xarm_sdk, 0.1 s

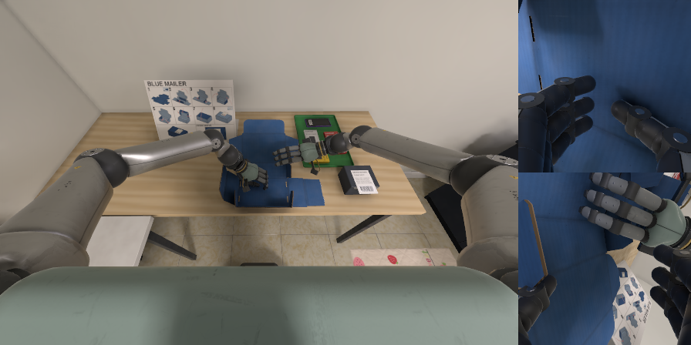R 575 -100 118, 1 88 -48, -43 44 79, 94, tips 0 -57 144, 23 54 147, 0 54 147, -23 54 147. L 514 -7 24, -1 -50 -87, 4 87 -50, 16, tips 0 15 142, 23 -18 146, 0 -18 147, -23 -18 147. Base. Head 0 56. Camera 123 -1 698, 56 0 -83, 0 -100 0
right.set_servo_cartesian([574.7, -100.1, 117.8, 121.2, 22.7, -167.8])
right.set_gripper_position(633)
right.move_thumb(0.0, -57.4, 144.4)
right.move_index(23.0, 54.2, 146.9)
right.move_middle(0.0, 54.2, 146.9)
right.move_ring(-23.0, 54.2, 146.9)
left.set_servo_cartesian([513.8, -6.9, 24.0, -150.3, 0.5, 178.0])
left.set_gripper_position(105)
left.move_thumb(0.0, 15.5, 142.4)
left.move_index(23.0, -17.5, 146.4)
left.move_middle(0.0, -17.8, 146.7)
left.move_ring(-23.0, -18.3, 146.7)
base.move(0.0, 0.0, 0.0)
head.move(-0.1, 56.0)

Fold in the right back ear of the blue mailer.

right.set_servo_cartesian([536.9, -105.8, 120.8, 117.7, 31.3, -165.6])
right.set_gripper_position(621)
right.move_thumb(0.0, -55.3, 144.7)
right.move_index(23.0, 54.0, 146.8)
right.move_middle(0.0, 54.0, 146.8)
right.move_ring(-23.0, 54.1, 146.8)
left.set_servo_cartesian([512.8, -4.1, 8.8, -150.6, 0.3, 178.1])
left.set_gripper_position(339)
left.move_thumb(0.0, 49.8, 148.4)
left.move_middle(0.0, -17.6, 145.9)
left.move_ring(-23.0, -17.5, 145.9)
base.move(-0.1, 0.0, 0.0)
